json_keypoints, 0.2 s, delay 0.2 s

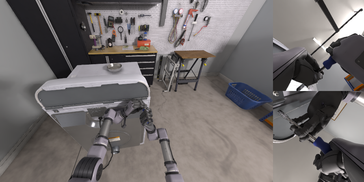R 577 -86 966, 16 -37 92, 0 93 37, 0, tips 28 63 107, 22 41 64, 5 39 65, -11 36 60, -27 37 52. L 647 -55 905, 18 -98 -3, 0 3 -100, 0, tips 14 -46 123, 21 -52 126, 5 -46 124, -11 -51 121, -30 -54 109. Base. Head 0 40. Camera 244 -1 1385, 77 0 -64, 0 -100 0
{"right": {"points": [558.2, -41.9, 856.3, 577.1, -95.4, 962.5, 577.0, -76.8, 970.0], "thumb": [27.7, 63.4, 107.4], "index": [21.6, 40.8, 64.1], "middle": [5.0, 39.2, 64.8], "ring": [-11.1, 36.4, 60.2], "little": [-27.0, 36.6, 52.1]}, "left": {"points": [625.3, 63.3, 908.0, 647.3, -54.4, 894.8, 647.3, -54.9, 914.8], "thumb": [14.5, -45.9, 123.0], "index": [20.8, -52.1, 126.1], "middle": [5.0, -46.0, 124.0], "ring": [-11.1, -50.6, 121.4], "little": [-29.5, -53.9, 108.6]}, "base": [0.0, 0.0, 0.000], "head": [0.001, 0.698]}

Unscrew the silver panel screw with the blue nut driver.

{"right": {"points": [574.9, -65.3, 856.4, 564.7, -59.8, 976.3, 564.5, -39.9, 973.7], "thumb": [29.1, 81.4, 92.1], "index": [21.5, 41.6, 56.9], "middle": [5.0, 43.2, 61.3], "ring": [-11.0, 40.5, 57.8], "little": [-26.9, 38.1, 50.0]}, "left": {"points": [626.8, 72.8, 906.9, 649.4, -44.7, 893.3, 649.5, -45.3, 913.5], "thumb": [21.5, -84.8, 98.0], "index": [18.8, -23.9, 111.1], "middle": [5.0, -37.1, 118.5], "ring": [-11.1, -44.9, 118.6], "little": [-30.4, -53.6, 108.6]}, "base": [0.0, 0.1, 0.000]}
